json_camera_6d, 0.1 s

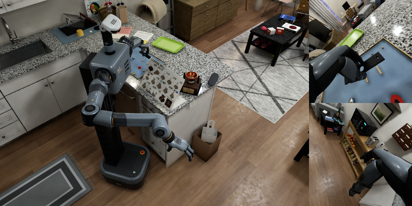R 135 260 1275, 2 70 72, 97 16 -18, 96, tips 16 -13 122, 29 106 123, 6 107 124, -18 107 121. L -95 -494 2424, 2 70 71, -75 48 -45, 27, tips 17 -24 124, 25 -67 125, 6 -68 125, -14 -42 56. Base. Camera 1494, -2 -70 -71
{"right": {"position": [0.135, 0.260, 1.275], "rotation": [0.240, -0.698, 0.674, 0.971, 0.157, -0.182], "gripper": 0.096, "thumb": [0.016, -0.013, 0.122], "index": [0.029, 0.106, 0.123], "middle": [0.006, 0.107, 0.124], "ring": [-0.018, 0.107, 0.121]}, "left": {"position": [-0.095, -0.494, 2.424], "rotation": [0.660, 0.526, -0.536, -0.751, 0.479, -0.455], "gripper": 0.027, "thumb": [0.017, -0.024, 0.124], "index": [0.025, -0.067, 0.125], "middle": [0.006, -0.068, 0.125], "ring": [-0.014, -0.042, 0.056]}, "base": [0.000, 0.000, 0.000]}

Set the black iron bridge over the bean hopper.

{"right": {"position": [0.134, 0.260, 1.275], "rotation": [0.240, -0.699, 0.673, 0.970, 0.156, -0.184], "gripper": 0.096, "thumb": [0.017, -0.012, 0.122], "index": [0.029, 0.107, 0.123], "middle": [0.006, 0.107, 0.124], "ring": [-0.018, 0.107, 0.121]}, "left": {"position": [-0.095, -0.504, 2.414], "rotation": [0.660, 0.526, -0.536, -0.751, 0.480, -0.454], "gripper": 0.012, "thumb": [0.018, -0.040, 0.120], "index": [0.024, -0.059, 0.123], "middle": [0.006, -0.059, 0.122], "ring": [-0.013, -0.042, 0.056]}, "base": [0.000, 0.000, 0.000]}
